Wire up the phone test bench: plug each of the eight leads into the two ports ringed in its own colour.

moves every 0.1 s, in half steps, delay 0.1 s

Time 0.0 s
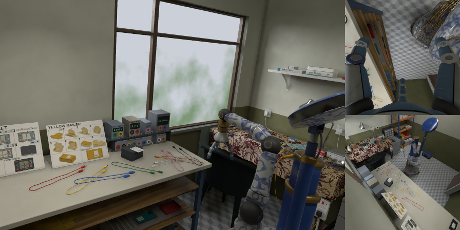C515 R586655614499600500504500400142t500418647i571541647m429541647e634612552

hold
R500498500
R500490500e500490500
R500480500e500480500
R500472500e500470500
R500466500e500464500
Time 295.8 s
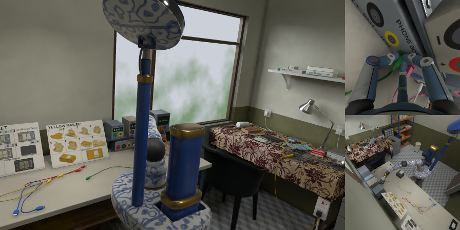C515 R445694727452559564551460576010t500483646i507503643m488507645e473611620

Rt500499500i505504502
R510502484501500501500i507504503
R530502462507500504500t500498501i509507505m496501502
R530502462510498507500t500503501i501501503m500499502
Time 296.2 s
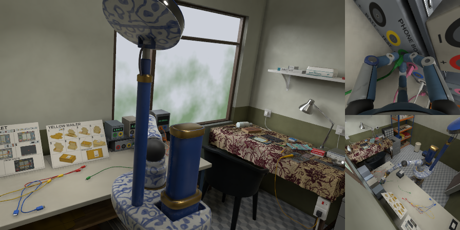C515 R446694725451558565552459575014t500482646i511505645m488508645e474610620

R514502483511498508500i498499501
R500506500510498510500t500504501i495497500m503498501
R499506501510498510500t500505500m504498500
R501502499508498506500t500505500m504498500
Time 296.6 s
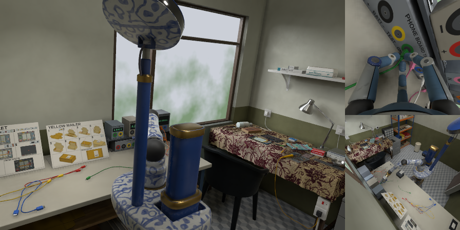C515 R448695722447549569554457572011t500485647i510506647m488507647e478607620

R501502499t500502499i497498498m503499498
R500502500501500501500t500505496i491495494m508496495
Rt500507495i488493492m510494493
R499498501t500510495i486492492m512493493
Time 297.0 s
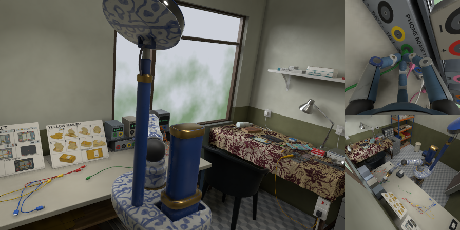C515 R448695722445546570554455571005t500488646i508504646m491505645e479609620

R499496501t500511495i485491491m514492492
R497496503t500510495i486492491m513493492
R494498506t500506498i492496496m508496496
R492498508t500503499i495497498m506498498
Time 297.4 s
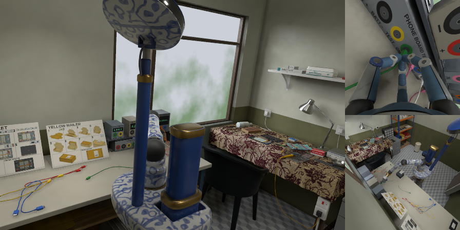C515 R449694722446546570554455571002t500489645i506503645m491504645e479609620

R489498511m506498497
R486498514t500504498
R486500517
R484500518
